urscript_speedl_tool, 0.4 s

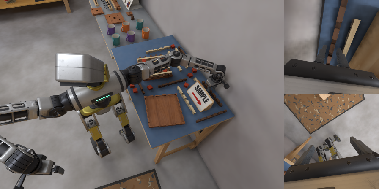R -385 792 121, 0 100 0, -100 0 1, 110. L 535 947 703, 13 99 5, -92 14 -37, 32. Base. Camera 983, 3 83 56, 100 -3 0

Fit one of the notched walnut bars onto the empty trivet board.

speedl(in_tool([0.000, 0.000, 0.000, 0.00, 0.00, 0.00]), a=5) # right
rq_move(0) # right
speedl(in_tool([-0.001, 0.003, 0.027, 0.00, 0.00, 0.00]), a=5) # left
rq_move(181) # left
set_base([0.000, 0.000, 0.000])
